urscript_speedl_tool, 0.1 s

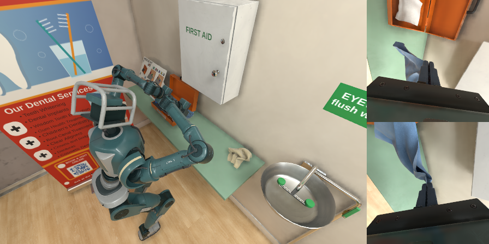R 20 640 743, 57 71 42, 57 -71 42, 2. L -85 642 885, 57 71 42, 57 -71 42, 2. Base. Camera 935, -3 69 73, 100 4 0

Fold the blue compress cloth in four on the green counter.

speedl(in_tool([0.000, 0.000, 0.000, 0.00, 0.00, 0.00]), a=5) # right
rq_move(255) # right
speedl(in_tool([0.012, 0.004, 0.000, 0.00, 0.00, 0.00]), a=5) # left
rq_move(242) # left
set_base([0.000, 0.000, 0.00])
